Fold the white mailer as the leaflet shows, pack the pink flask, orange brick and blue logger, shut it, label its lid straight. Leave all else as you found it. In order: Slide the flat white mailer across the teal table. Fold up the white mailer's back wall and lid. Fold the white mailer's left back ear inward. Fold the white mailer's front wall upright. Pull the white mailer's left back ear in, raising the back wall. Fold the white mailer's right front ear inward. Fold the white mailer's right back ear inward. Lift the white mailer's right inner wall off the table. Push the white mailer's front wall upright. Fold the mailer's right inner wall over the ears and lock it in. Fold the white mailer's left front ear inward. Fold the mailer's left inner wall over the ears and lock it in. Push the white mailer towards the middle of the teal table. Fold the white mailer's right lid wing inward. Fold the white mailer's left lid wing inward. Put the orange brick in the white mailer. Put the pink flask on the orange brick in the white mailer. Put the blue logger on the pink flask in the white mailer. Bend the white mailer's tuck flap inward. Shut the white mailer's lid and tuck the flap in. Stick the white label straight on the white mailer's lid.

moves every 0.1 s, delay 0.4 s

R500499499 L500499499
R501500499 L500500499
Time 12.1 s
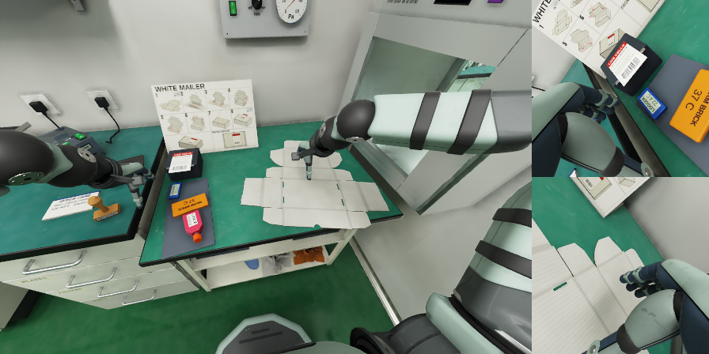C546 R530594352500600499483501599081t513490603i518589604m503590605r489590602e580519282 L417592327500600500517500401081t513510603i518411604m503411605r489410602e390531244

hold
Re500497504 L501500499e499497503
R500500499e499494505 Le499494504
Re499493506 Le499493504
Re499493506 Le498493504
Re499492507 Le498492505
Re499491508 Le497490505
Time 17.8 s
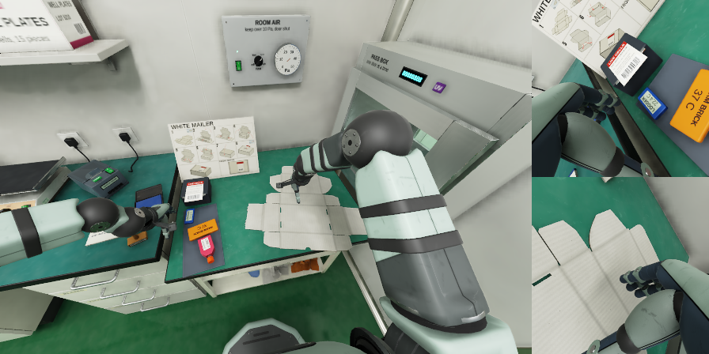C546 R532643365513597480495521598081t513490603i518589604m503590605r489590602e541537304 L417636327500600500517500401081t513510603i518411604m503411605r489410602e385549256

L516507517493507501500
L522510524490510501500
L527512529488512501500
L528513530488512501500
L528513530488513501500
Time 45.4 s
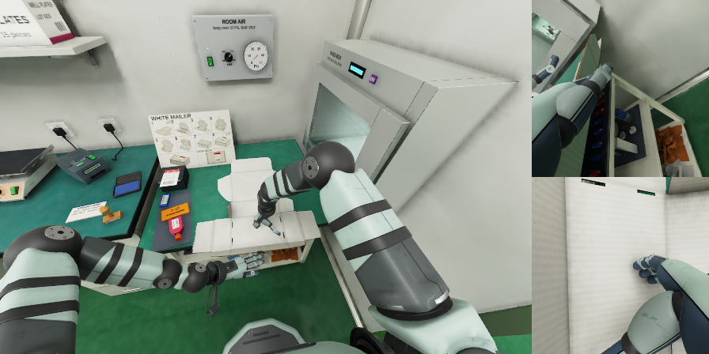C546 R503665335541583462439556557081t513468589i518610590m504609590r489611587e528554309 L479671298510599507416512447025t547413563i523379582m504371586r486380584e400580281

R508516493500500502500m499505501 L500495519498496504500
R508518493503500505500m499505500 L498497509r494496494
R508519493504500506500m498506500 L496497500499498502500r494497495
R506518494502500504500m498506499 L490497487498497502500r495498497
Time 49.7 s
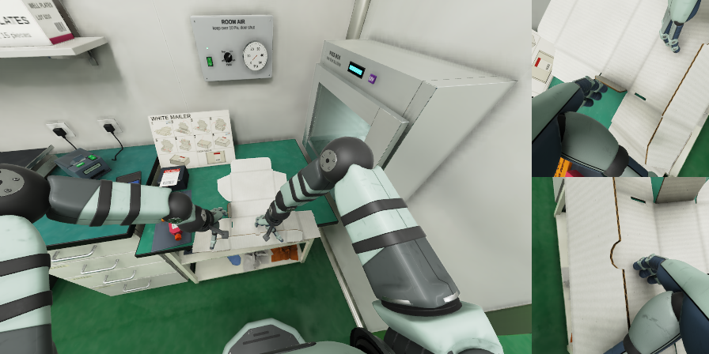C545 R504669333525594478431534564081t513469588i518610590m503611591r489611587e536552312 L457646325497599483487483402081t517529593i518390589m504389591r490389587e413544284

Rt500501501 L492509536499512500500
L490511544500515500500
L491512547500516500500
Rm500502501 L491513540500515500500
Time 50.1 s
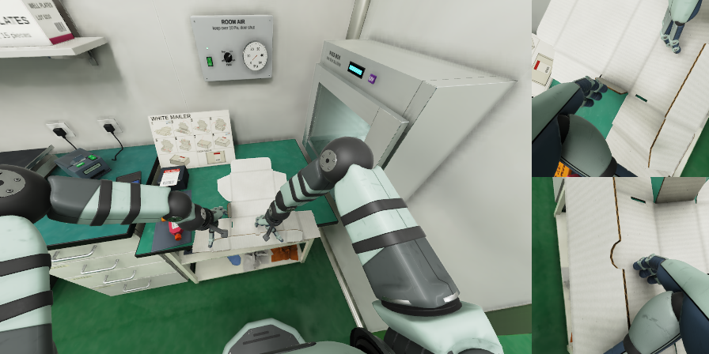C545 R504669333525594478431534564081t513469588i518610590m503611591r489611587e536552312 L456646326497599484485483402081t513531589i518390589m504389591r490389588e413545284

Rm500499503 L493513526501513500500
Rm500496504 L495512512501508500500
Rm500494505 L499511499
Rm500492506 L503507491500499500500
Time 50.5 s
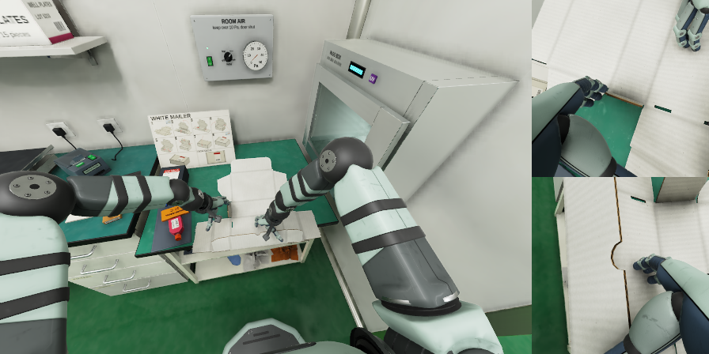C546 R504669333526594477431534564081t512469589i518610590m503619586r489611587e536553311 L452650344493598483465482408081t513531589i518390589m504389591r490389588e415552287

Rt501500500i500501499m500490507 L506503487500495500500
Rm500489507 L510499486500492500500
Ri500502499m500487508 L513498484500489500500m500501500
Rm500486509 L514499482500488500500e500497499
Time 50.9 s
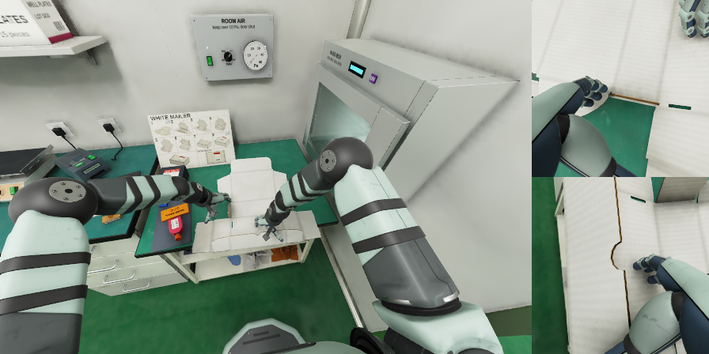C546 R504669333526594477431534564081t512469589i518609590m503620586r489611587e536552311 L450655350491598485453482413081t513531589i518390589m504389591r490389588e417557290

Rt502500500i500500501m500485509 L515501481500487500500
Rm500483510 L515503481501487500500m502504502
Ri500499500m500482510 L516506482502487500500
Rm500481511 L516509482504487499500i499500501m503506504
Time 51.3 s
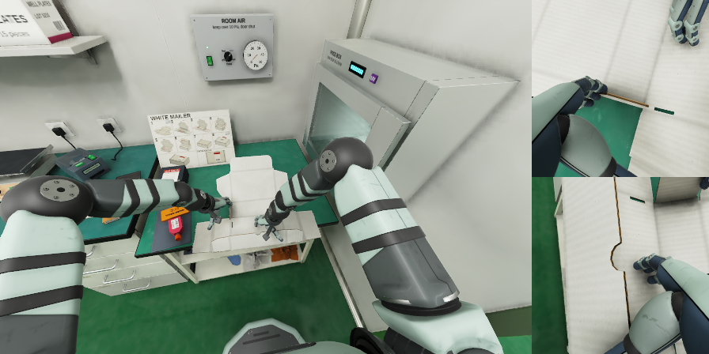C546 R503669333525594477431534564081t512469589i518610589m503618586r489611587e536553311 L454655344493599484463483409081t513531589i518390589m503387590r490389588e416555289

Rt502500501m500481511 L514513483506488499500m503507505
Rm499482510 L513516485507489499500m503509506
Rm499482510 L510518488508491500500
L507517492506494500500m504511507
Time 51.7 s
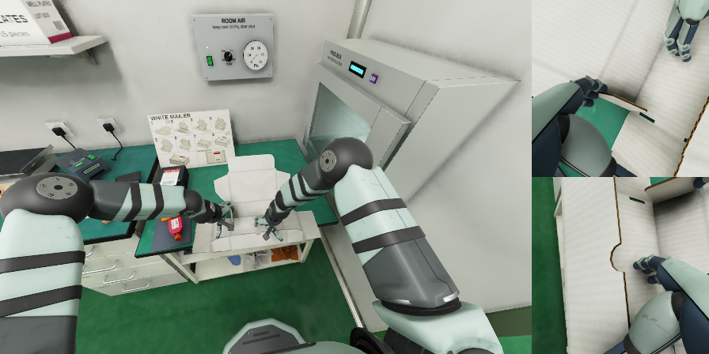C546 R503669333525594477431534564081t513469589i518610590m504616587r489611587e536553311 L460655337497599488482487402081t513531589i519390589m502385588r490389588e418554289

Rt501500500m500484508 L503513495i498501500m504512508
Li497501500m504513508
Rm500487507 Lm504514509
Rm500489507 Lm504515509
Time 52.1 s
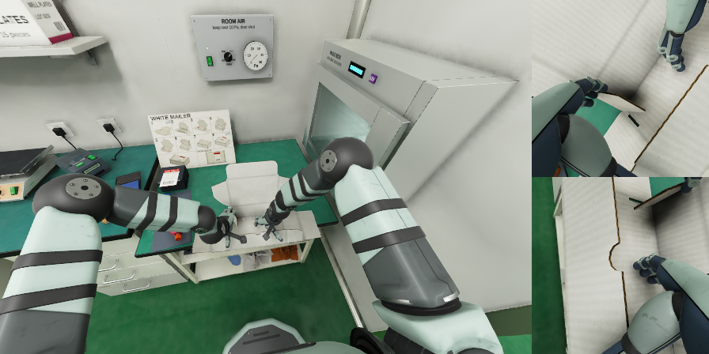C546 R503669334525594478431533564081t513469589i518610589m504611590r489611587e536553311 L465658333500600500497500400081t513531589i519389590m502384587r490389588e423558293

Rt500500499 L500508498i496501500m504516510
Rm499491507 L500509498496500500500
Rm499492506 L499510497497500500500i497501501m501515509
L498510496498500500500i501500500m500513507
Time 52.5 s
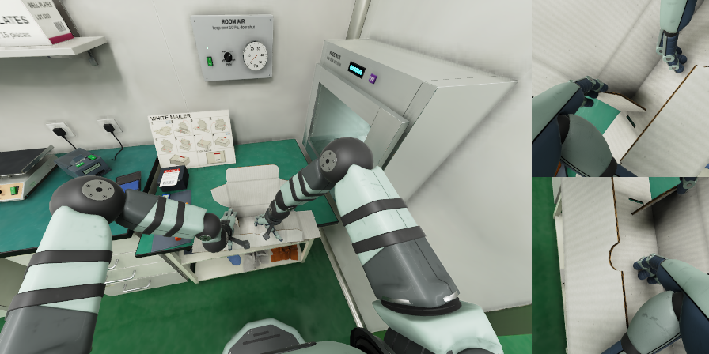C545 R503669334525594478431533564081t513469589i518610589m503607592r489611587e536553312 L466660332500600508501508400081t513531589i519390590m503385587r490389588e425560294

R504508496m500493506 L499511496498500500500i501499500m500513507
R503504496494500495500m500494506 L499511496498500500500m499514507
R503499497493500493500m500495505
R504492497492499492500 L499509496m498515508
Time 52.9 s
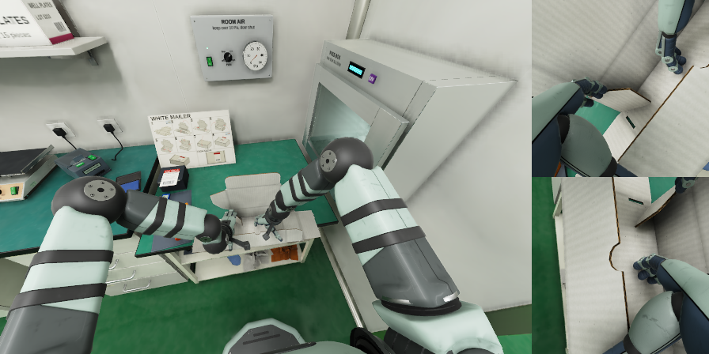C545 R503669334525594478431533564081t513469588i518610589m503607592r489611587e536553312 L467660332500600510501510401081t513531589i516391590m507389590r490389588e425561294

R507486496492498491500t499501500m501495504 L499508496495500501500
R510481496492496491500m500501499 Lm497516508
R515478498492493491500m500506495
R522477500493490491500t499500500m500507494 Lm497517508
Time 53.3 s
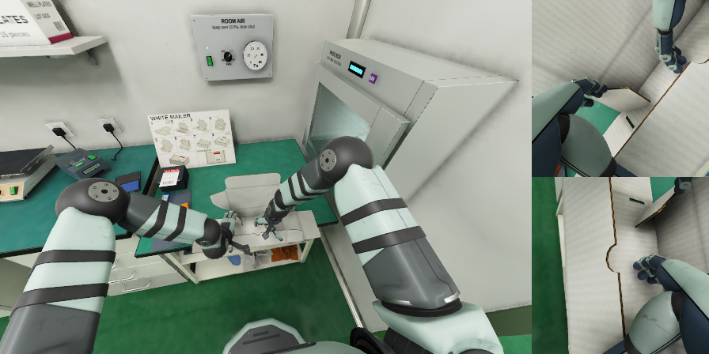C546 R503668333527593476432537563081t514469588i518610589m503608593r489611587e535551311 L467661331500599514501514401081t513531589i518390590m507388590r490389588e425562294

R528479502494489493500t500499500 Lm496518508
R533482505496489495500
R538487509498489497500 Lm496518508
R542492512500490499500 Lt501500501m495519508
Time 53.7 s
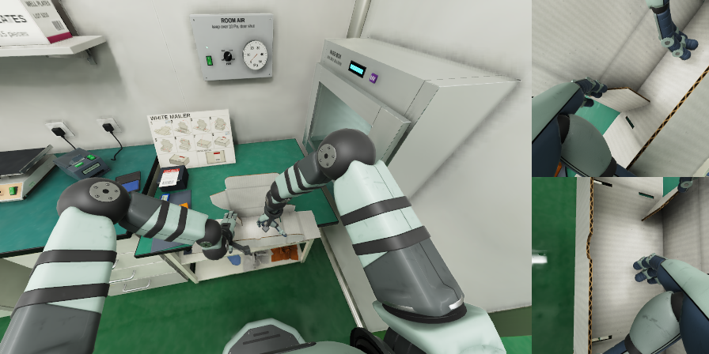C546 R508660331540586468433551554081t513470589i518610589m503606595r489611587e533546307 L467661330500599514501514401081t513531588i518390590m506387590r490389588e426562294

R544495514501492502500
R545497515501492503500 Lm495520508
R535498511501494502500
R516499505 Lm496520508
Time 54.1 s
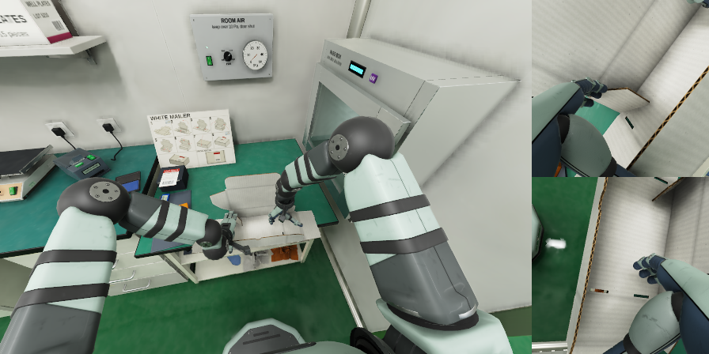C546 R522652334552580470430559540081t513469589i518610589m503611591r489611587e537539305 L467661330500599514500514401081t512531588i518390590m505387590r490389588e426562294

hold
R498499500500500500500 Lm497520508
Lm497521508
hold
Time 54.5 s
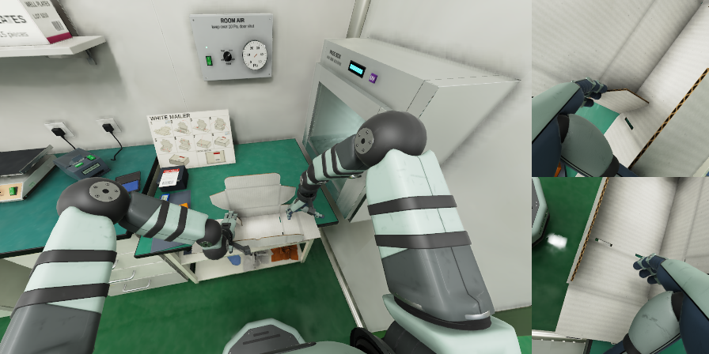C546 R540651339552582477424557532081t513469589i518610589m503611591r489611587e547538306 L467661330499599514500514401081t513531589i518390590m503388590r490389588e425562293

R499500499 Li500503502m501495498
Li500505504m501487496
R498500499 Lt499500499i499506504m502484494
Li499507505m502490495
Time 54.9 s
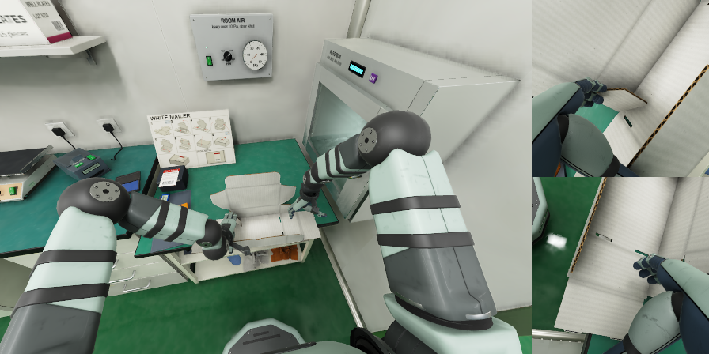C546 R541650340552583478424556532081t513469589i518610589m503611591r489611587e548538306 L467662330499599513500513401081t513531589i518387588m501402596r490389588e426562294

Li499508506
Li499508506
Li499508506
Li499509506
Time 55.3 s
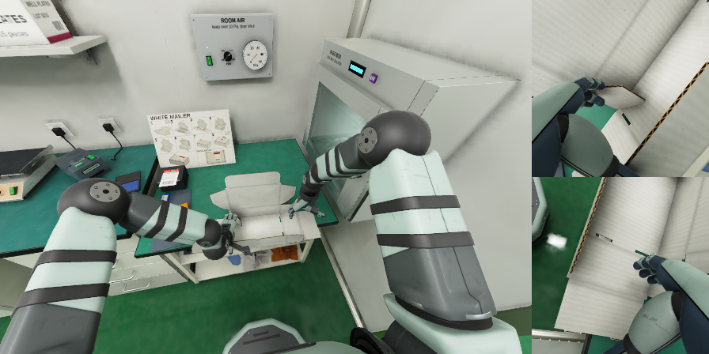C546 R541651340552583478424556532081t513469589i518610589m503611591r489611587e548538306 L467662329500599512501512401081t513531589i518386586m502395594r490389588e425562294

Li499509506
Rt513509506i501502499m500501500 Li499509506
Rt541534509i502504498m500505501r499502500 Lt498499501i499509507
Rt555563498i503507495m500513498r498503499
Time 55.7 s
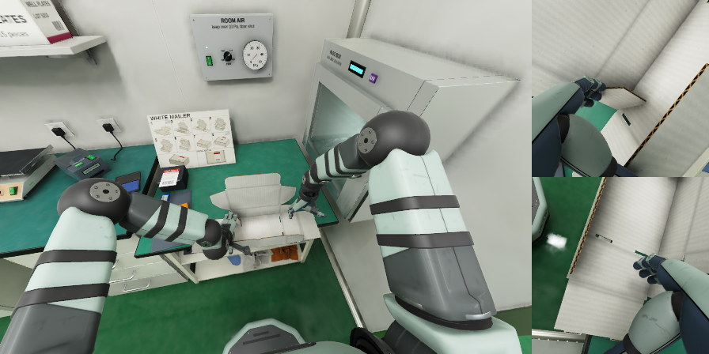C546 R541651340552583478424556532081t513469589i518610589m503611591r489611587e548538306 L467662330500599512501512401081t513531588i518388588m503390591r490389588e426562294

Rt542585479i504508493m500516494r497508496 Li499509507
Rt504588465m501509497r497508495 Li499510507
Rt482563470i502504496
Rt476533485i500502499m500500501
Rt484511498m500501500
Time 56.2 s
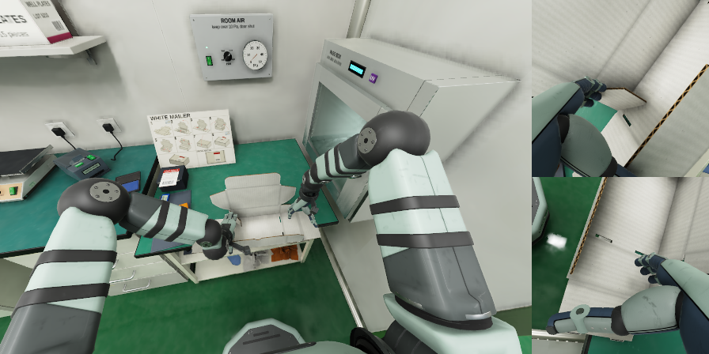C546 R541651340552583478424556532081t550496598i520614587m503617591r488613587e548538306 L467662330500599512501512401081t513531589i518388588m503389591r490389588e426562294

R501500499m500502499 Li499510507
R505501494501501502500t495502501i500500499m500502498 Li499511507
R512503488502501504500t497501500i500499500m500501499e519497499
R523505480503502506500e531495496 Lt500500501
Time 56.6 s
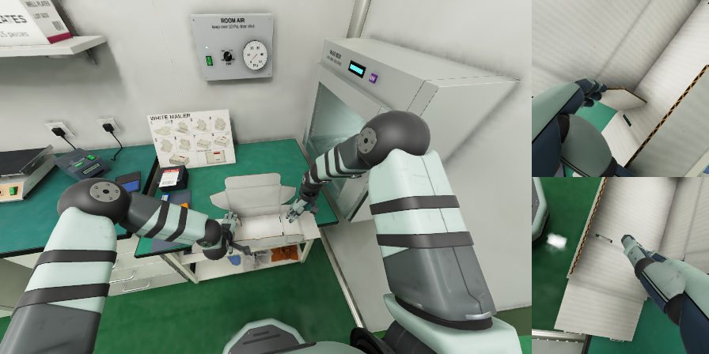C546 R541651340552583478424556532027t553585562i522621581m504627587r486621582e548538306 L467662330500599513501513401081t512531589i518389589m503389591r490389588e426562294

R532507472504504508500i500499500
R534509466504505509500i500499500
R531510462504504509500i501503497 Lt499500499
R521511460504503508500 Lt500500499
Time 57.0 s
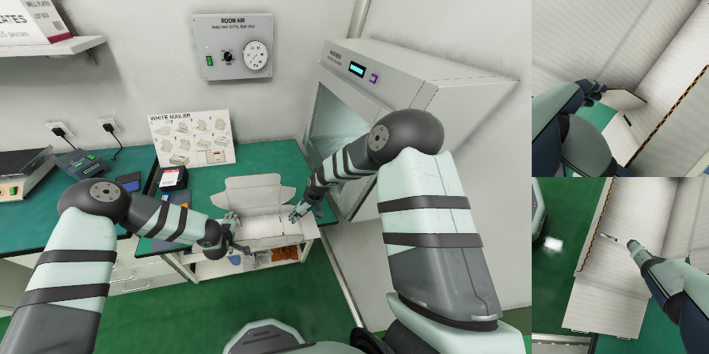C546 R544652337548585479422553534024t547587563i522619583m504629586r486621582e552537305 L467662330500599513501513401081t512531589i518389589m503389591r490389588e426562294

R510511460503502506500 Li499511507
R495511469i500500499
R484509484i500500499 Li500511507
R479505505
